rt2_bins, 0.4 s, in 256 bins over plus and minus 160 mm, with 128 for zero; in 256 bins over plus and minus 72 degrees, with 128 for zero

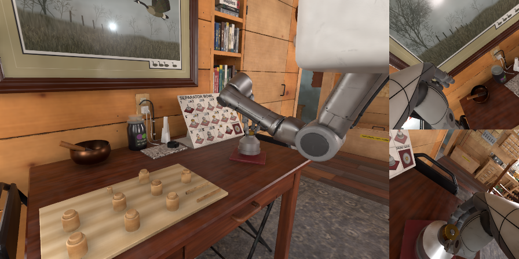R 524 -399 125, 0 0 -100, -6 -100 0, 27, tips 15 28 134, 27 72 136, 7 71 135, -12 46 60. L 647 192 603, 0 0 -100, -100 0 0, 104, tips 9 10 133, 25 -112 135, 7 -113 135, -11 -113 131. Camera 25 315 351, 76 -60 -25, -62 -79 0

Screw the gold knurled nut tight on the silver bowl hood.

0 128 127 128 128 128 164 176 128 125 128 128 131 128 128 131 128 128 128 128 128 128 128 128 128 128 0 128 128 128 128 128 128 128 128 128 128 128 128
